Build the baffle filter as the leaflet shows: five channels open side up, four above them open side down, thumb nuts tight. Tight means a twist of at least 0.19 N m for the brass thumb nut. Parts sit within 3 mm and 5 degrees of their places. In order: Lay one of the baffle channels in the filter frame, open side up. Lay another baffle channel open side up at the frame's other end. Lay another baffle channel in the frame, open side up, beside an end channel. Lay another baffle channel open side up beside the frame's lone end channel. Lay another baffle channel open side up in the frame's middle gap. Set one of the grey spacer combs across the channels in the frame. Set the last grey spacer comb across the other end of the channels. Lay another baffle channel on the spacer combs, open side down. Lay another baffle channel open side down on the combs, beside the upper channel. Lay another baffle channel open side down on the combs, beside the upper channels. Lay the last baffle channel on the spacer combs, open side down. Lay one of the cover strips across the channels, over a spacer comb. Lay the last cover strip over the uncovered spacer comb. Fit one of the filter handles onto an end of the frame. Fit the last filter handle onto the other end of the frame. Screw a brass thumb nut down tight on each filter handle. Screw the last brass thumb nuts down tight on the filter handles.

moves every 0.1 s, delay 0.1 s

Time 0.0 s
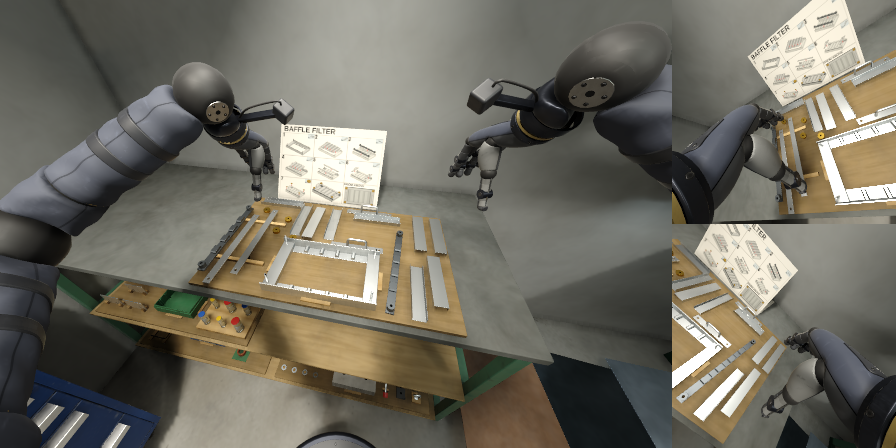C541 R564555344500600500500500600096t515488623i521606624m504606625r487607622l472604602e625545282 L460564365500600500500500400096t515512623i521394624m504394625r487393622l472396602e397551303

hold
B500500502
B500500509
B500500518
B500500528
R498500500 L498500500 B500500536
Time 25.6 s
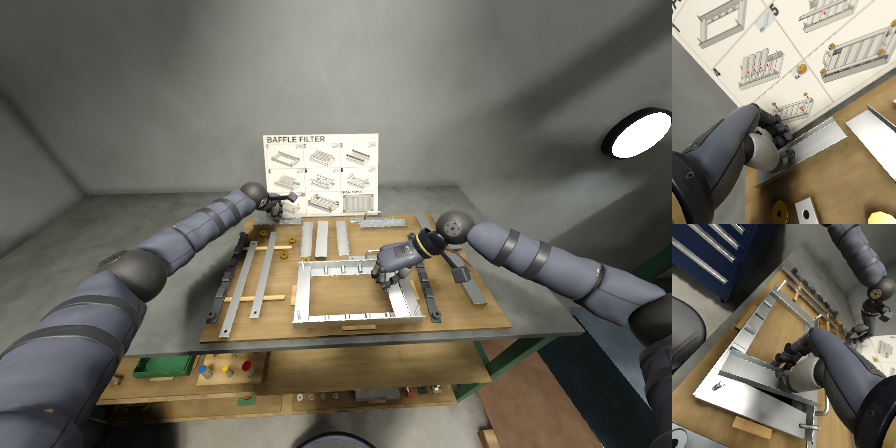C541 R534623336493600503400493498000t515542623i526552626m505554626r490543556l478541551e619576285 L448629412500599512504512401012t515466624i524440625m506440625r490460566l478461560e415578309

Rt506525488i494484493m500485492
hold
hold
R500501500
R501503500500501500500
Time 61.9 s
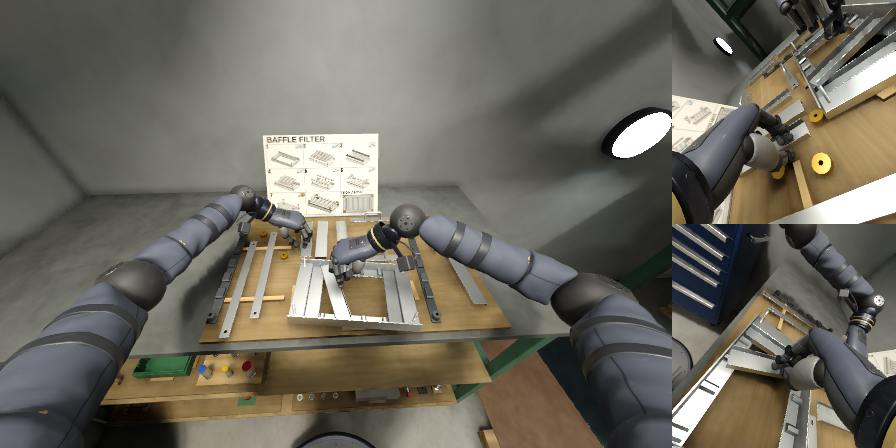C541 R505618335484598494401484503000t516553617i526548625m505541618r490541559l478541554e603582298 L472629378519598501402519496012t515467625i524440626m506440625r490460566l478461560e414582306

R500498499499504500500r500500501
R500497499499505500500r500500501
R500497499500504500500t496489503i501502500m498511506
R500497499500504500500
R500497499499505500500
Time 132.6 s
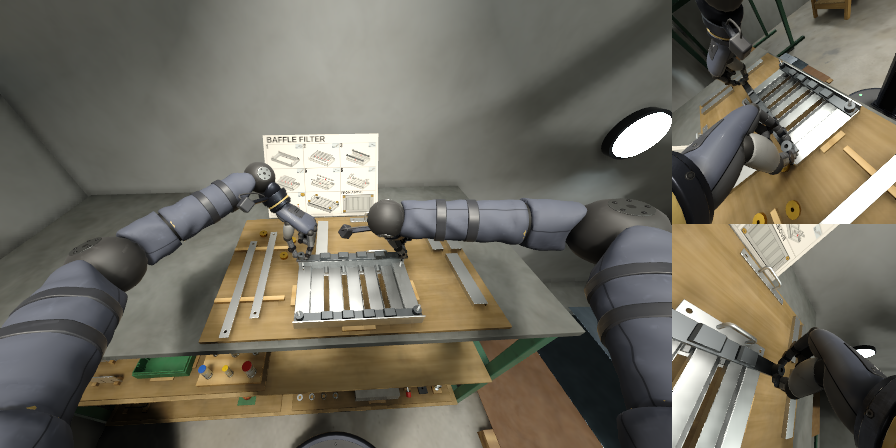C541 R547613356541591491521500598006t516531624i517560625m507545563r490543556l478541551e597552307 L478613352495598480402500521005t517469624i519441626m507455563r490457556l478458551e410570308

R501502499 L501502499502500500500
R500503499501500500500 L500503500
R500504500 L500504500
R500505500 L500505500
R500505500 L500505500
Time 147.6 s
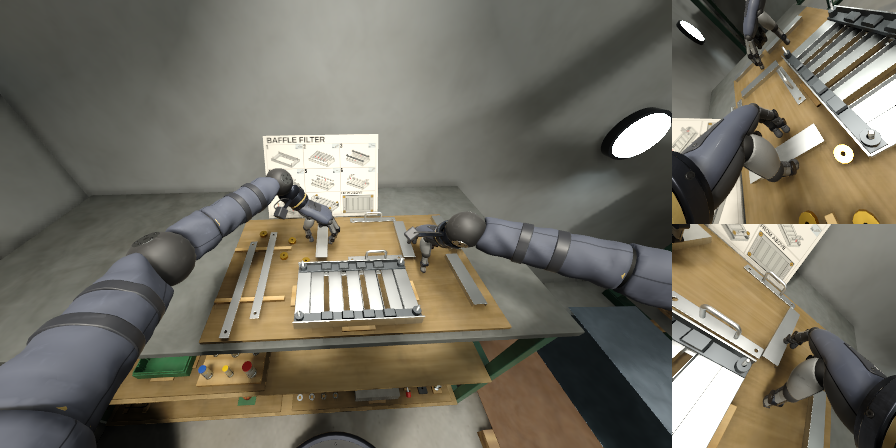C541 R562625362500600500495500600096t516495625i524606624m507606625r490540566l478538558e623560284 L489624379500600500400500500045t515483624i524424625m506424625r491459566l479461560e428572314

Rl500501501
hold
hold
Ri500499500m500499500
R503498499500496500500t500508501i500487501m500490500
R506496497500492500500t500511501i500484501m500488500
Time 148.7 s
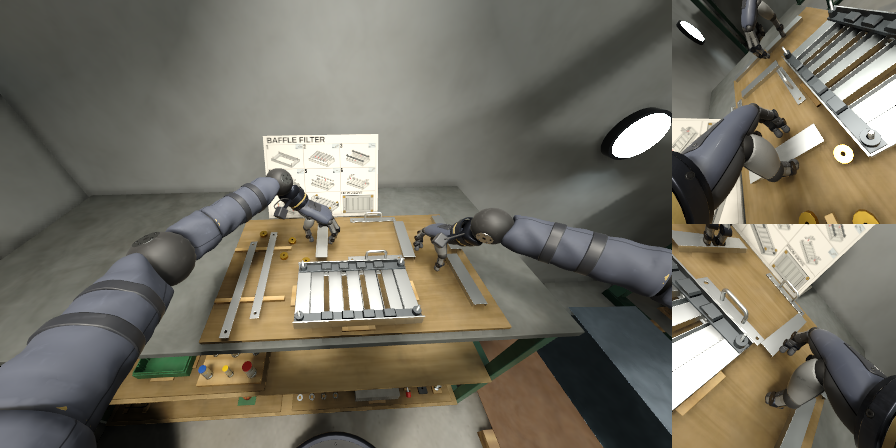C541 R570622358500600500458500591061t515507624i524581625m507586625r490541567l478539559e630557274 L489624379500600500400500500045t515483624i524424625m506424625r491459566l479461560e428572314

R520496491500469500500t500504500i500497500m500495500
R520498490500469500500t500503500m500496500
R520500490500468501500t500499500i500498500m500499500
R520502490500468501500t500508499i499495499m500496499r500500498l501500499e499503502
R519503490500469500500t500502500i500499500m500499500r500500499l501500500
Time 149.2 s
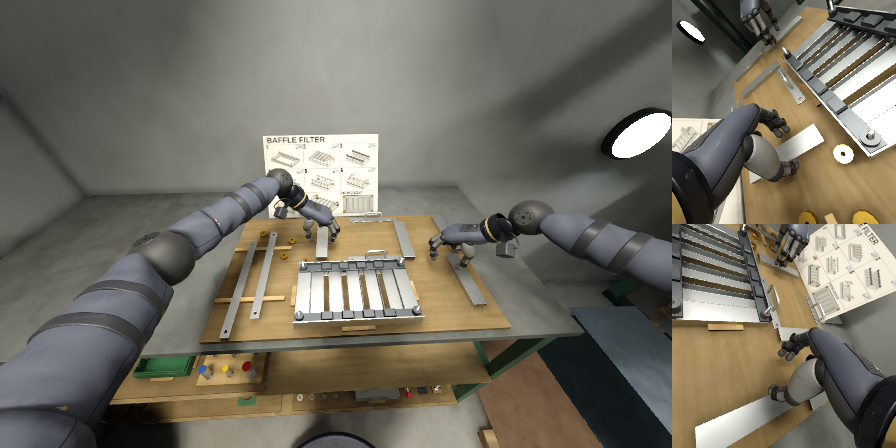C541 R581621353500600500415500552047t515514624i524576626m506577625r490541567l478539559e631559271 L489624379500600500400500500045t515483624i524424625m506424625r491459566l479461560e428573314

R518504491500470500500t500509499i499497499m500496499r500500498l501500499
R518505491500472500500t500498500i500503500m500501500r500500501l500500501
R515505492500476500500
R512505493500481499500m500502501
R508504496500487499500
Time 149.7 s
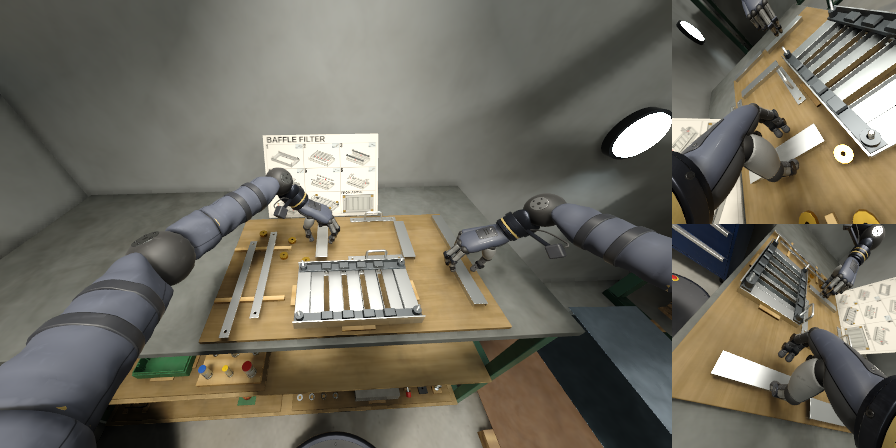C541 R590623348499600500400499505043t515518624i523576625m506576625r490540566l479539560e629561275 L489623379500600500400500500045t515483624i524424625m506424625r491459566l479461560e427572314

R504502498500493500500
R502501499499497500500
hold
hold
hold
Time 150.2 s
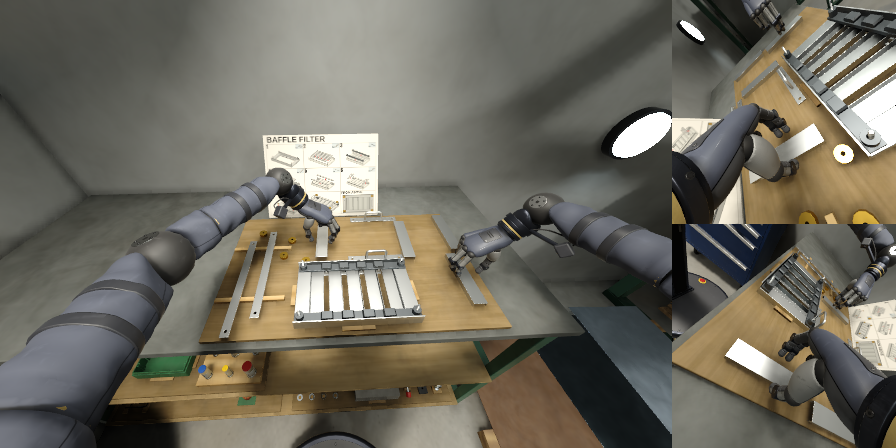C541 R592624347500600500400500495045t515517624i524577625m507577625r490541566l479539560e628562276 L489623379500600500400500500045t515483624i524424625m506424625r491459566l479461560e428572314

R499501500
R499502499
R500504499
R500505500
R500505500
R500505500
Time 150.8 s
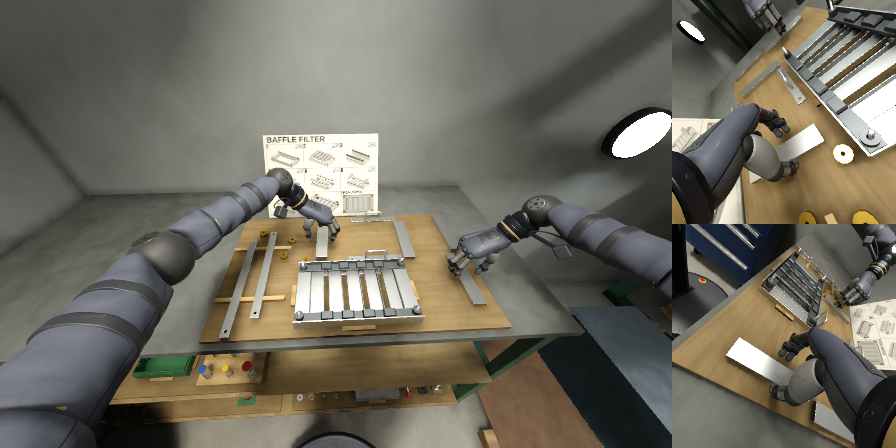C541 R592625347500600500400500495045t515517624i524577625m507577625r490541566l479539560e628562277 L489623379500600500400500500045t515483624i524424625m506424625r491459566l479461560e428572314

R500505500
R499505500
R500505500
R500506500
R500504500e499498502
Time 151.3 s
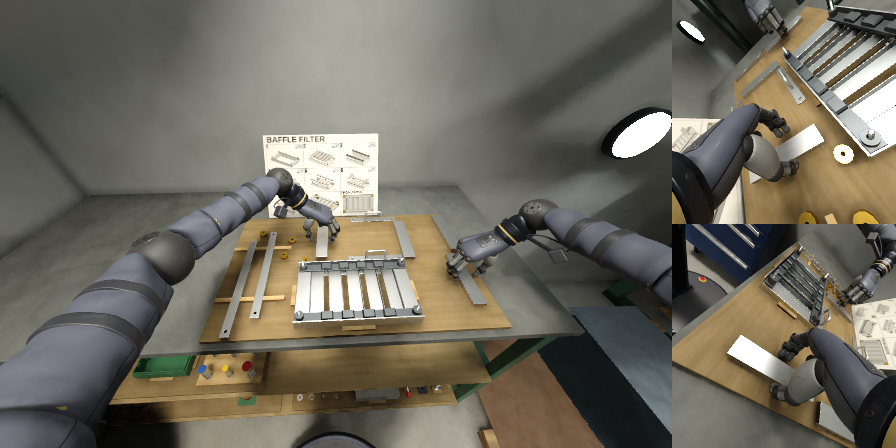C541 R592628347500600500400500495045t515517624i524577625m507577625r490541566l479539560e628564277 L489623379500600500400500500045t515483624i524424625m506424625r491459566l479461560e428572314

R500502500
hold
hold
hold
Rt500505501i500496501m500495500
hold
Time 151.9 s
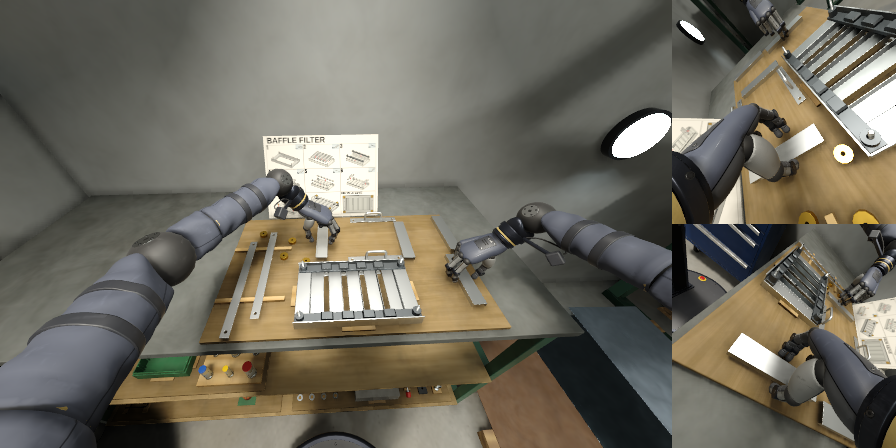C541 R592630347500600500400500495045t515517624i524577625m507577625r490541566l479539560e627563277 L489624379500600500400500500045t515483624i524424625m506424625r491459566l479461560e428573314

Rt500505500i500495500m500495500
Rt500506500i500494500m500495500
Rt500506500i500494500m500495500
Rt500500499i500494500m500499500
Rt501510497i499495498m500495498r500500499l500500499
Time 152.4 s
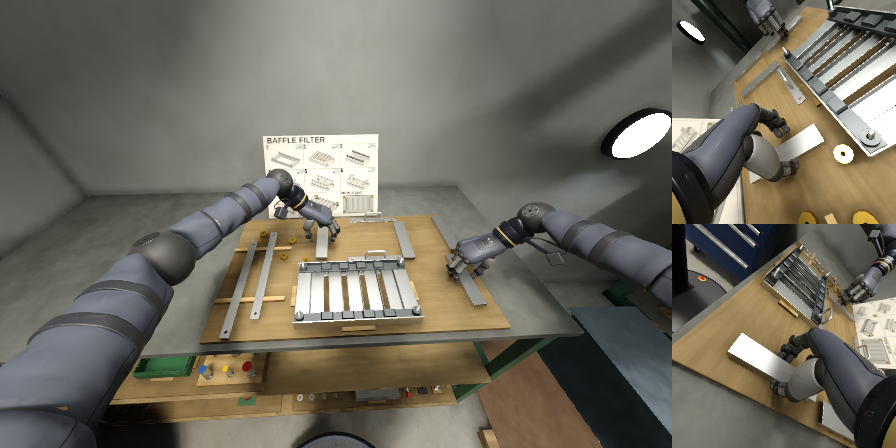C541 R592630347500600500400500495033t515522625i524570626m507570626r490541566l479539560e628563277 L489624379500600500400500500045t515483624i524424625m506424625r491459566l479461560e428573314

Rt502522494i499491497m499490496r500500497l500500497
Rt503532490i498487496m499486495l501500497
Rm499487495r500500497
R500495499i499485496m500486495r500500497l501501498
R499489500i499485496l500500498
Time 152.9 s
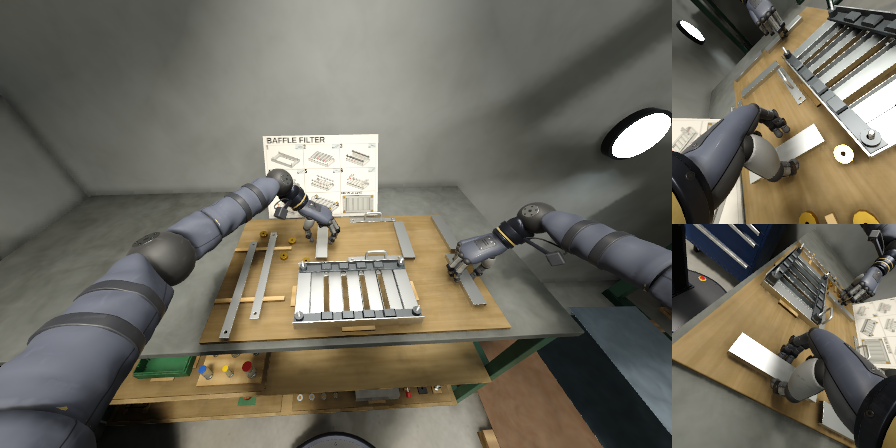C541 R592630347500600500400500495030t516524624i523570625m506569625r490540563l479539557e628563277 L489624379500600500400500500045t515483624i524424625m506424625r491459566l479461560e428573314

R492482499r500500497l500500498
R478476496r500500497l500500498
R464475494
R453479493499500499500r500501497l500501498
R448481492e495491510
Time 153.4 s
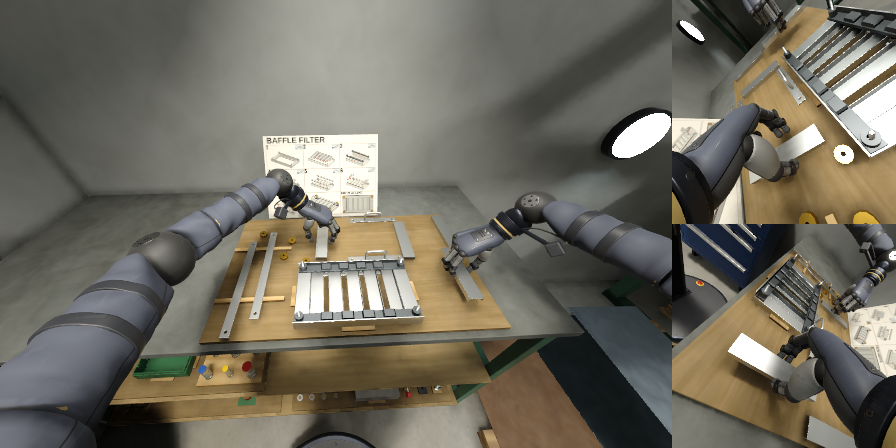C541 R581619345500600500400500495030t515524624i524569625m507569625r490540559l479540554e628560277 L489624379500600500400500500045t515483624i524424625m506424625r491459566l479461560e428573314

R447483492499500500500
R447485492r499501498l500501498
R446488491499500501500
R446493491e485496521
R445499491499501500500
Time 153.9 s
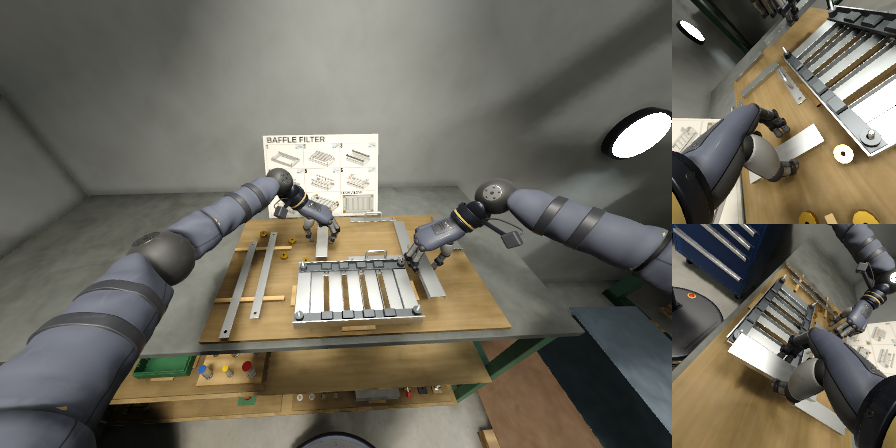C541 R552611341500600498400500495030t515524624i524569625m507569625r490542556l478542551e622557286 L489624379500600500400500500045t515483624i524424625m506424625r491459566l479461560e427573314

R447505492499501500500
R450511492499500501500
R457515493
R466514494e481503517
R477512496
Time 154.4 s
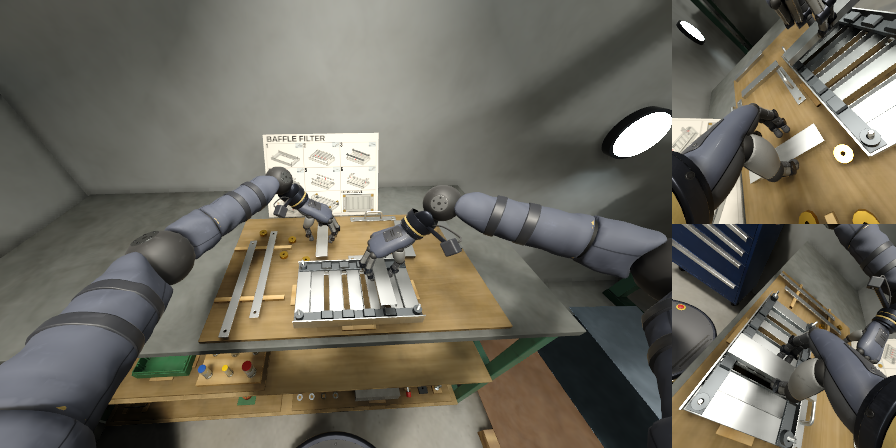C541 R525615337501600496400500495030t515524624i524569625m507569625r490542556l478542551e611558297 L489623379500600500400500500045t515483624i524424625m506424625r491459566l479461560e428572314

R486509497
R494506498
R498502500
hold
hold
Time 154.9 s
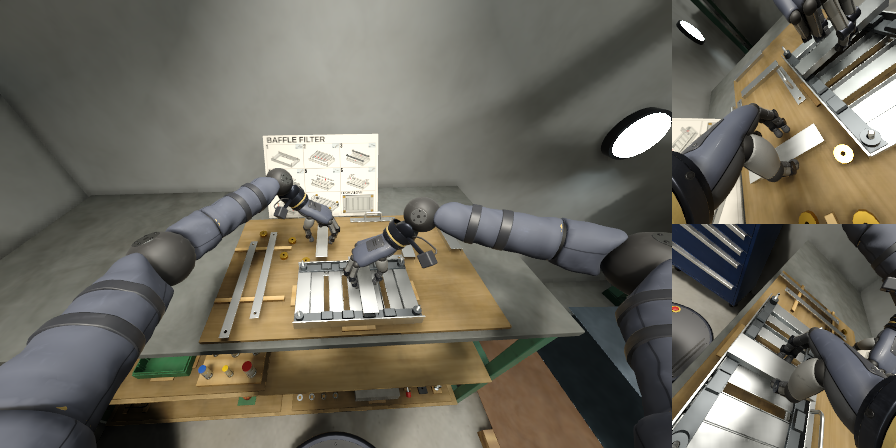C541 R520620336500600496400500495030t515524624i524569625m507569625r490542556l478542551e609560299 L489624379500600500400500500045t515483624i524424625m506424625r491459566l479461560e428572314

R500499499
R500499499499500500500
R500500500498501500500
hold
R500501500
R500502499
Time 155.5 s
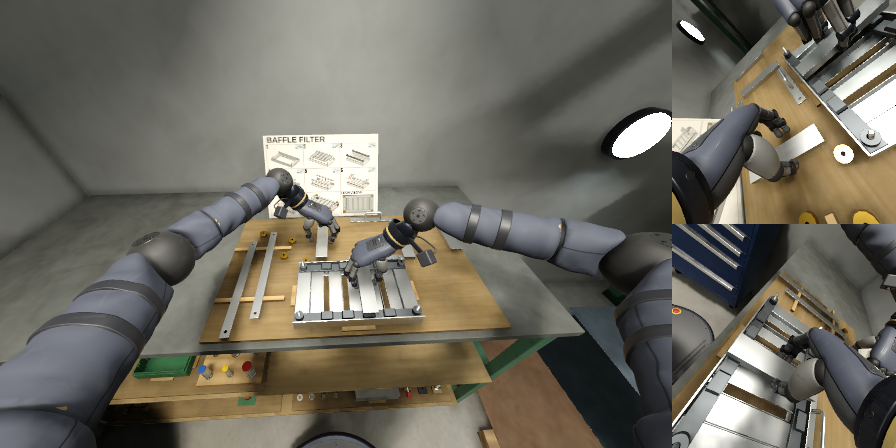C541 R520620336500600494400500496030t515524624i524569625m507569625r490542556l478542551e609560299 L489624379500600500400500500045t515483624i524424625m506424625r491459566l479461560e428572314

R500503499
R500503500
R500503502
R500503502
R500504501501500500500
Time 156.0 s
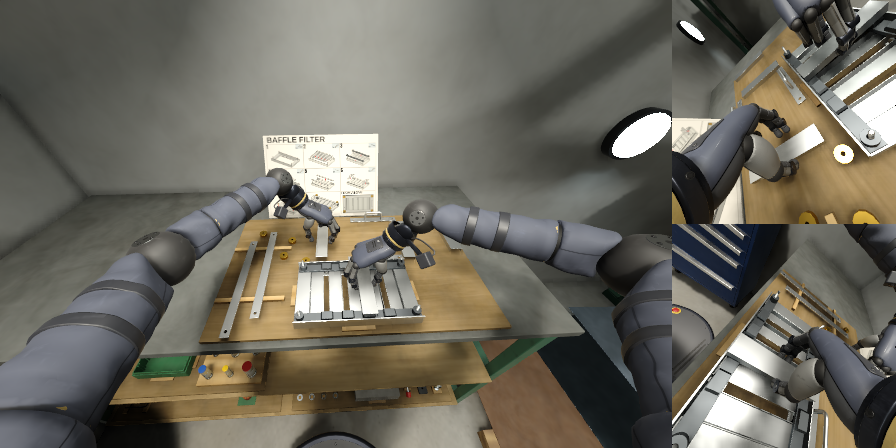C541 R520622336500600494400500496030t515524624i524569625m507569625r490542556l478542551e608561299 L489624379500600500400500500045t515483624i524424625m506424625r491459566l479461560e428572314

R500504499502500500500
R500504498503500500500
R500503498503500500500
R500502498502500500500
hold
